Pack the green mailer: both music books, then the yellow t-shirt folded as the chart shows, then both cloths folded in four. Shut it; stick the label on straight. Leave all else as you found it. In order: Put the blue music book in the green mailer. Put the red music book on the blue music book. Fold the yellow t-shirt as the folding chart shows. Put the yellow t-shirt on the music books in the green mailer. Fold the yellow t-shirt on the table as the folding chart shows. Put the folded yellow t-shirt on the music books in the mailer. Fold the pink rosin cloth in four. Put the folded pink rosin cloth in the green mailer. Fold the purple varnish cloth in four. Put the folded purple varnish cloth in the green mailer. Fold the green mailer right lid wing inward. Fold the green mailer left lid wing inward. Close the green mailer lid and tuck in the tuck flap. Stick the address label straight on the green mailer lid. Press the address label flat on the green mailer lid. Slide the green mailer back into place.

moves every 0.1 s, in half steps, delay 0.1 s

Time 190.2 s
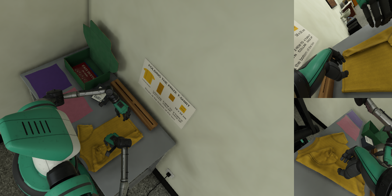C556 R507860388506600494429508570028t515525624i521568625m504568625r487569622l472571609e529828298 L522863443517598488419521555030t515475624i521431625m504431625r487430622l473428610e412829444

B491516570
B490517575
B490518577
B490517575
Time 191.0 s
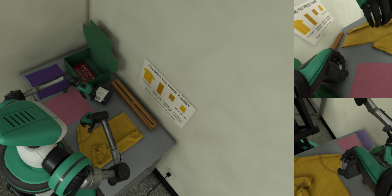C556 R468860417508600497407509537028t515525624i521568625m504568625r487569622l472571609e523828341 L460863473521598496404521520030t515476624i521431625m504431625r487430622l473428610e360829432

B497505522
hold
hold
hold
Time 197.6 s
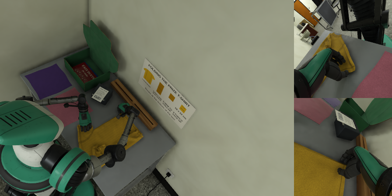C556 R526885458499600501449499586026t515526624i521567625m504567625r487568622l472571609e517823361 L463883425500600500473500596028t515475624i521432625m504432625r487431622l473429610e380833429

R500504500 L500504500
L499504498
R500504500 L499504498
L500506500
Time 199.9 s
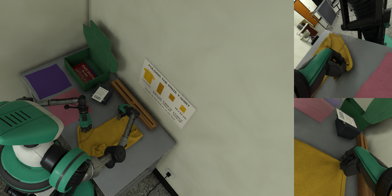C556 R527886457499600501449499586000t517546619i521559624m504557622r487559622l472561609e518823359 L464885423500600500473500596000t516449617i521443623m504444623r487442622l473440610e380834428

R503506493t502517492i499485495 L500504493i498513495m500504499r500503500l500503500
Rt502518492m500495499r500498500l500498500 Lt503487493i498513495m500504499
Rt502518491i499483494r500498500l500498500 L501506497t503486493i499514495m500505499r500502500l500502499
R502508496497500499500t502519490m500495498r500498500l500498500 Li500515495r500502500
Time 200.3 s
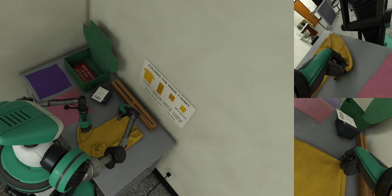C556 R527886456499600501449498586000t517547620i521560625m504555623r487556622l472558609e518824359 L464885423500600500473500596000t515449618i520443624m504445623r487445622l473443610e380834428

Ri499482493m500494498r500498500l500498500 Lt504485492l500502500
Rt502520490 L500504500t504484492i499515494m501506498r500502500
R501508497 Li498515494r500502500l500502500
Ri498481493r500499500l500499500 Lt503483492l500502500
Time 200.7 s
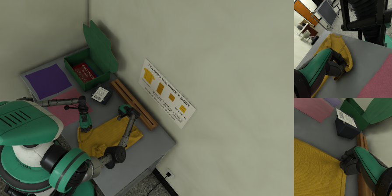C556 R527886456499600501449499586000t518547620i522559625m504553623r487554622l472556609e518823359 L464884422500600500473500596000t515448619i522444624m504448623r487447622l473445609e381834428

Rt501520489m501496498r500498500l500498500 Lt504483491i498516493
Lm500504498r500501500
Rt501521489i497480493 Li499517493l500501500
L500506500r500501500
hold
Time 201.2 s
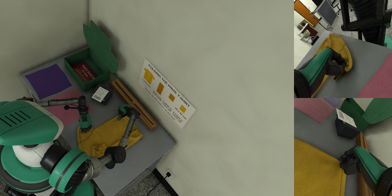C556 R527886456499600501449499586000t518547621i523559626m504552623r487552622l472554609e518823359 L464884422500600500473500596000t515447619i523444625m504449623r487449622l473447609e381834428

Ri497480492m500495498r500499500l501499500 Lt503483491r500501500l500501500
Rt502522488 Lm500505498
hold
R498508497r500499500l500499500 L498504501
R500506496 L499496498503496501500
R500502496500498500500 L502486496503494501500i496516493r500501500
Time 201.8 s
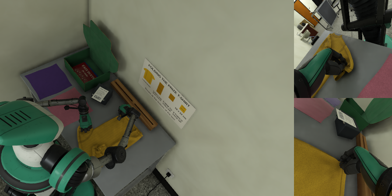C556 R527886456499600501449499586000t518547621i524559626m504551623r487550622l473552609e518824359 L464884422500600500472500596000t515446619i524446625m504449623r487450622l473448609e380835428

R501498494m501495498 L506476494503492501500t503484490
R503494493501498502500 L508468490503490501500l500501500
R504490495 L510466489503490501500i495512495
R501492497503498501500i495479491 L507478493500494500500
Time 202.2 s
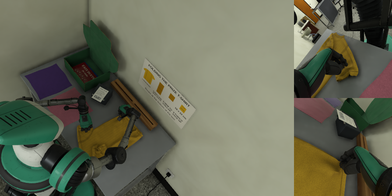C556 R528885455498600502448498585000t518547621i524559626m505551623r487550622l473552609e519824357 L465879421499600502466498594000t515444618i525451623m504449623r487451622l473448609e380834429

Li496511495r500499500l500499500
R500500500500500500500t502522488 Li497512494m501506497
Lt504489494i497511495m501505498
Lt502496497i499506497m501503499r500499500l500499500
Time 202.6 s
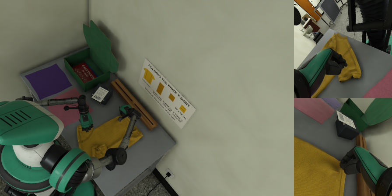C556 R528884455499600502447497585000t517548621i516559626m504551623r487550622l473552609e519824357 L466877420499600502465498594000t514443617i521450624m504449624r487450622l473448609e380834429

Lt502501500i501504500m500502500
Lt501505501i501501501m500501500r500498500l500498500
L498500501t499513503i501497502m500497501r500496500l500496500
L499500503t499522504i502489503m500491502r500493499l500494500
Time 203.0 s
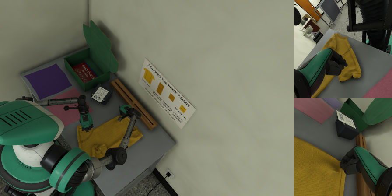C556 R528884455498600502447497585000t517548621i516559626m504551623r487550622l473552609e519824357 L466877420499600502465498594000t514445617i523450625m503449624r487448622l473446609e380834429

L499500503500502500500t498519504i502492502m499494502r500495500
L500498504t498523504i501488503m499488502r500492500l500492500
L499498506497502499500t499510502m500496500r500496500l500496500
Lt501509502i498492500m501492500r500492500l500493500
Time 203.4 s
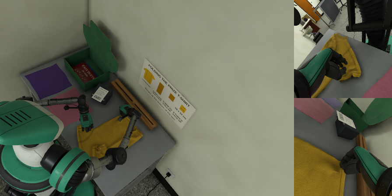C556 R528884455498600502447497585000t517548621i516559626m504551623r487550622l473552609e519824357 L466877421499600502466498594012t512466621i525439628m503440625r487440621l473438609e380834429

L498500504t501502502i499496500m501498500r500497500l500497500
L499500506500502500500t501506501i499493499m501493500r500493500l500493500
L499500506t501501501i499500499m500499500r500499500l500498500
L499500506t501506501i499495499m500494500r500494500l500494500
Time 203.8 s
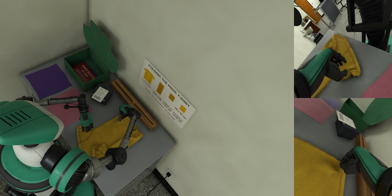C556 R528884455498600502447497585000t517548621i516559626m504551623r487550622l473552609e519824357 L466877422500600500467499594024t513473623i523433628m504434625r487434621l473432609e380833429

L499500506t501502501i499499499m500498500r500498500l500498500
L499500506499502498500t501506501i499493499m500493500r500493500l500493500
L499500506t501505501i499495499m500494500r500494500l500494500
L499508506i499496499
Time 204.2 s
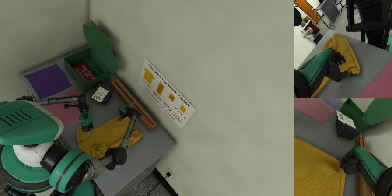C556 R528884455498600502447497585000t517548621i516559626m504551623r487550622l473552609e519824357 L465878423500600500468500595034t515477624i522429626m504429625r487429621l473427609e380833429

L500516504
L500522504
L500524504
L499516503
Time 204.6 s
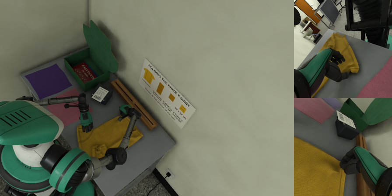C556 R528884455498600502447497585000t517548621i516559626m504551623r487550622l473552609e519824357 L465881424500600500468500595040t515480625i521426625m504426625r487425621l473423609e381834429

hold
hold
L499500498
L499502498
L500504500
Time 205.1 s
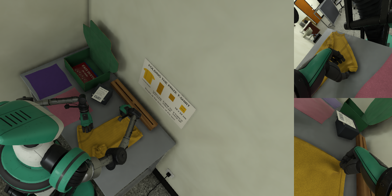C556 R528884455498600502447497585000t517548621i516559626m504551623r487550622l473552609e519824357 L465883424500600500468500595040t515480625i521426625m504426625r487425621l473423609e380834428

L500506500
L500506500
L500506500
L500506500
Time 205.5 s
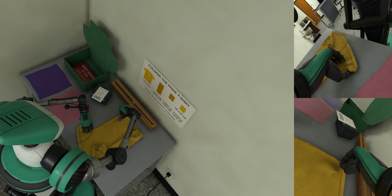C556 R528884455498600502447497585000t517548621i516559626m504551623r487550622l473552609e519824357 L465884425500600500468500595040t515480625i521426625m504426625r487425621l473423609e381834428

L499508498
L500508500
Li500499500
L498506501t500498499i500501500m500501500r500502500l500501500
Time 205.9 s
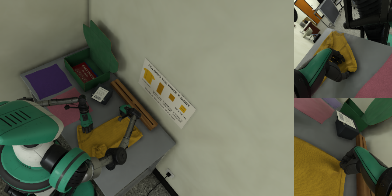C556 R528884455499600502447497585000t517548621i516559626m504551623r487550622l473552609e519824357 L466884424501600499468501595038t515480624i521427625m504427625r487425621l473423609e381834428

Lt500498500l500502500
L499506498t500495499r500504500l500503500
Lt501488498i500505500m500502500r500505500l500505500
L499506498t502479494i500509498m500505499
L499506498t503471490i499515496m500508498r500503500l500504500
